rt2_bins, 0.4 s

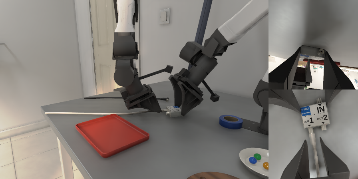R 186 -8 823, -32 25 -91, 59 81 1, 29. L 129 49 816, 56 -37 -74, 54 84 0, 54. Camera 651 376 1053, -65 -71 -26, -73 68 -2

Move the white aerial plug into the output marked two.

0 127 128 126 127 129 128 246 128 128 128 128 128 129 104
